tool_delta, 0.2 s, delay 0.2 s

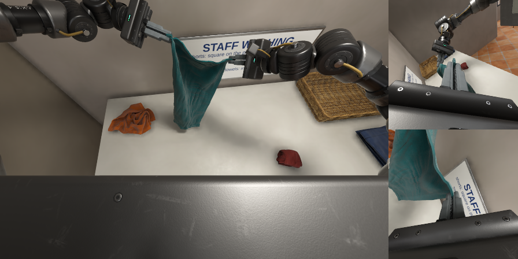R 139 367 471, -58 49 65, 8 -76 64, 3. L -79 264 440, 92 17 -34, -38 57 -73, 4. Base. Head 0 63. Camera 817, 0 89 45, 100 0 0

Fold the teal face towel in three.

R500514480491488488497 L490502497501500531496 B500500500 E499500
